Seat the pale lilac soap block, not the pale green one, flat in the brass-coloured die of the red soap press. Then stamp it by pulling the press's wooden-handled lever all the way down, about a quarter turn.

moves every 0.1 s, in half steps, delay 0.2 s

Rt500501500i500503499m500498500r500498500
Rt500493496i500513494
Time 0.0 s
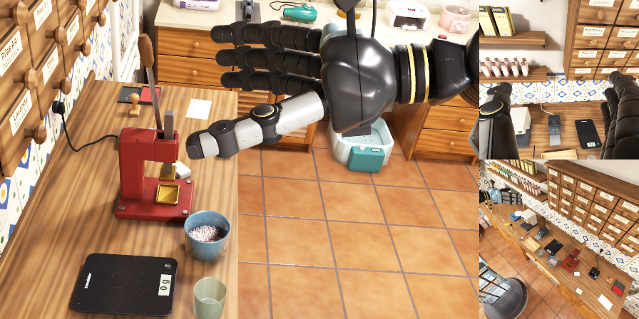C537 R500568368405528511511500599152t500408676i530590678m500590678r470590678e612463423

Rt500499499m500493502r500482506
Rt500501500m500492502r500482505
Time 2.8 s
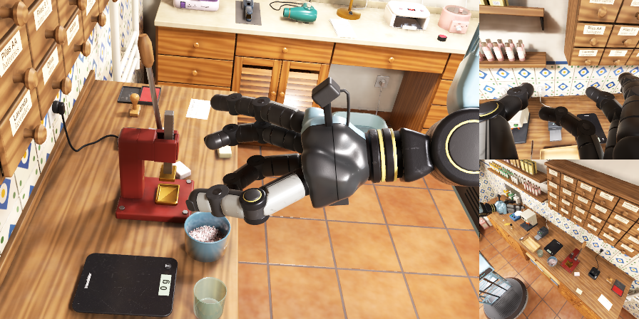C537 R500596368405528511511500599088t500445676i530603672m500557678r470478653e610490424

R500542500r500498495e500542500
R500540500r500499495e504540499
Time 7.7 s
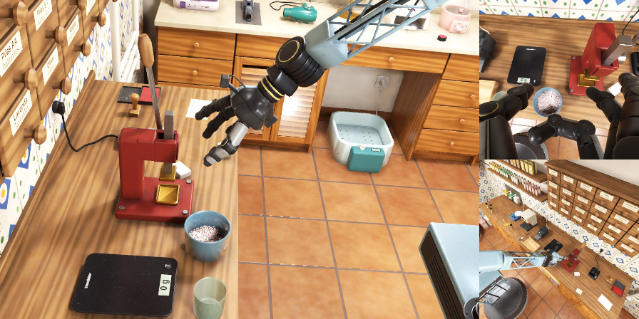C537 R499674494437576486490510599088t500445676i530603672m500557678r470475619e624548474

R492548601490484510500
R492554601492484510500
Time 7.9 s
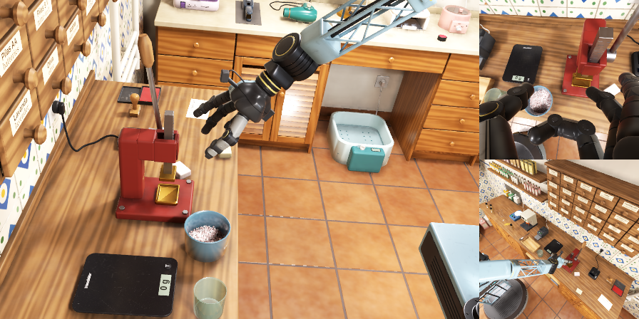C537 R498680508436573477483515597088t500445676i530603672m500557678r470475619e623556484

R489558596494484511500
R486562588496482513500e481606571
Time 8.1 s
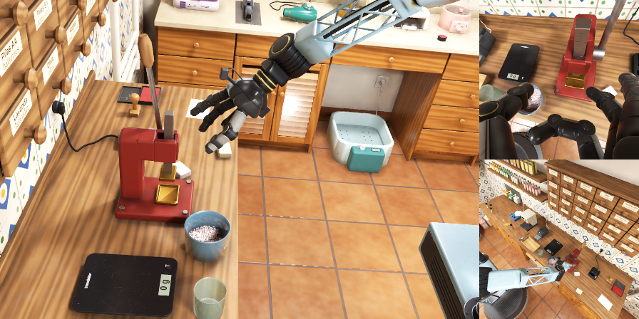C537 R497685519435570471477518596088t500445676i530603672m500557678r470475619e622566494

R487562584499480514500e475610562
R484564578501480514500e464612547
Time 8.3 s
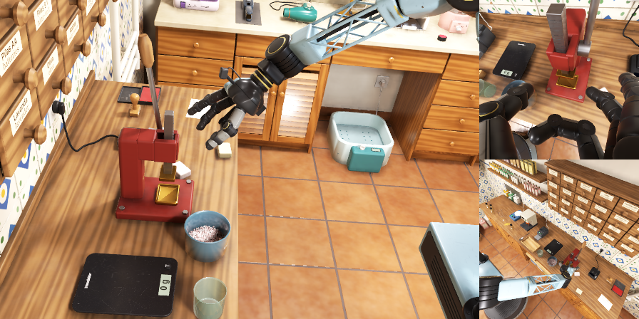C537 R495692529435567465469518593088t500445676i530603672m500557678r470475619e620578501

R482568579503480516500e447616532
R480568569505478517500e438616518
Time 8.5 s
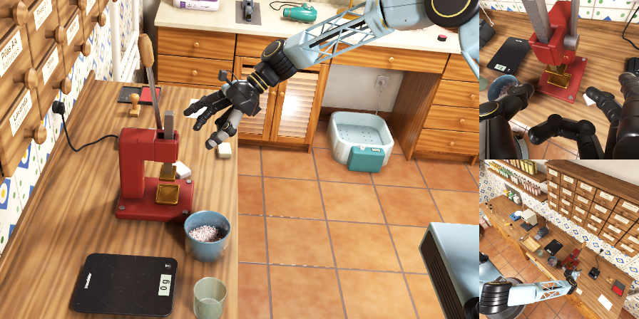C537 R494697535434565461463517591088t500445676i530603672m500557678r470475619e616590507

R481564561507478517500e443616509
R481556552509480515500e450616505
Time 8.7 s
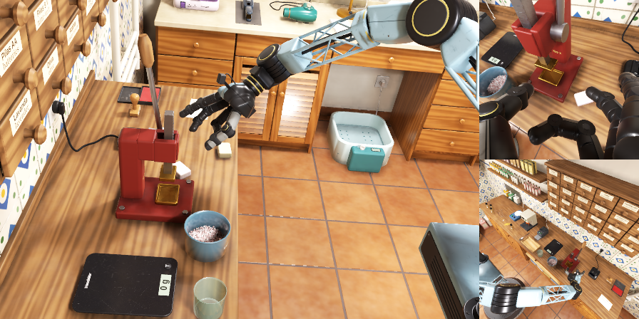C537 R492704544434561456454514588088t500445676i530603672m500557678r470475619e609603509

R484550546511482514500e469610506
R487542537510486512500
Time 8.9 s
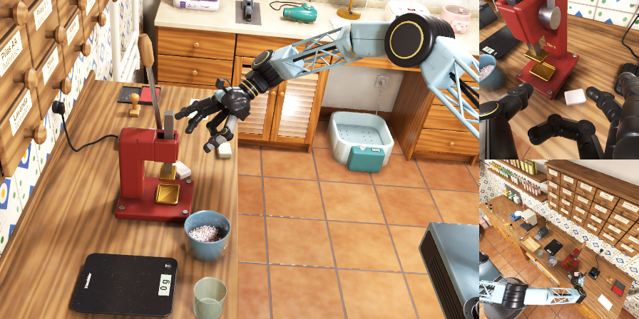C537 R490713551435559451444508583088t500445676i530603672m500557678r470475619e603616510

R491530528510488510500
R493518518507492507500
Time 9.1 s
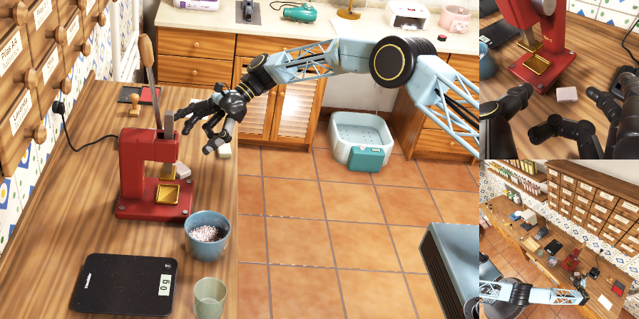C537 R489716554436558450440503580088t500445676i530603672m500557678r470475619e601628510

hold
R500502502
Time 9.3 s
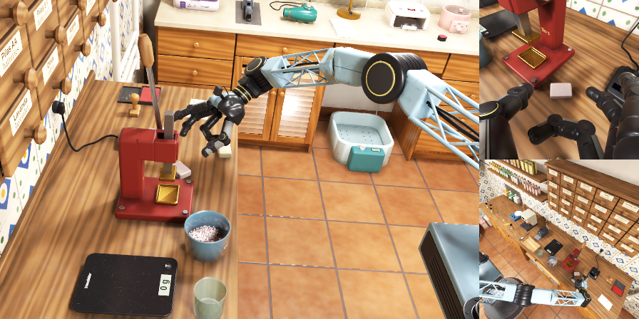C537 R488719557436557449436498577088t500445676i530603672m500557678r470475619e600634511

R502498502500502502500
hold
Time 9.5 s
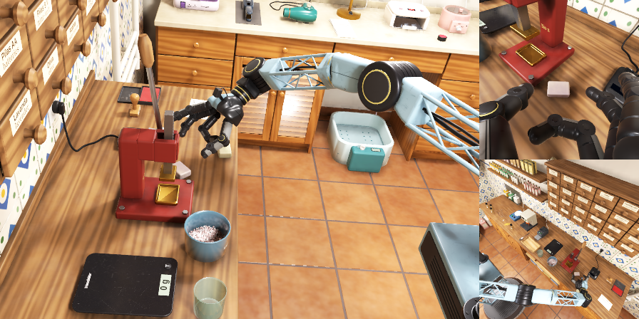C537 R488720557436558449436498577088t500445676i530603672m500557678r470475619e600635511

hold
R493508495
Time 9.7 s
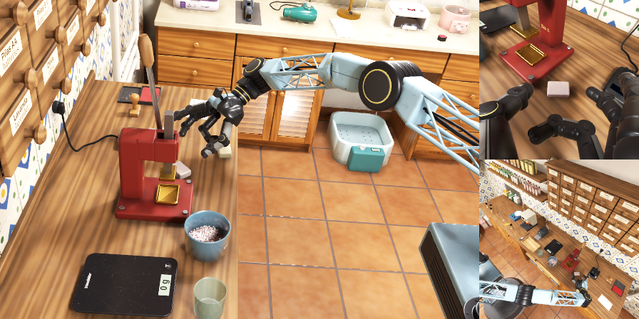C537 R488720558436557449436497577088t500445676i530603672m500557678r470475619e600634511

R484520493
R477532488
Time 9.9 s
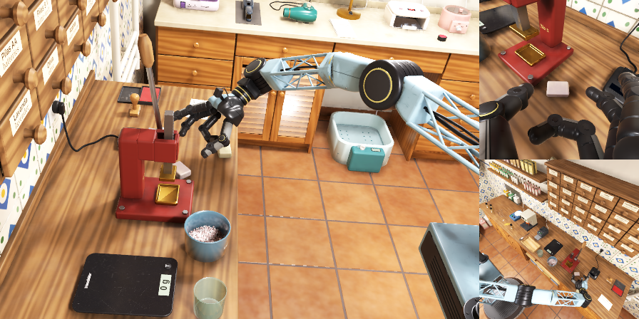C537 R488720558436557449437497577088t500445676i530603672m500557678r470475619e600635511

R475540486
R473546487
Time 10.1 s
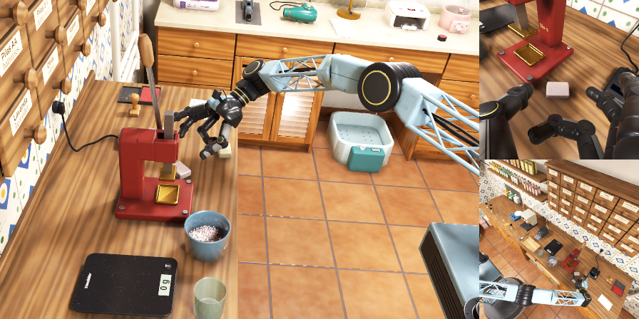C537 R485724556436557449436497577088t500445676i530603672m500557678r470475619e598639510

R473552485502502500500
R477548488
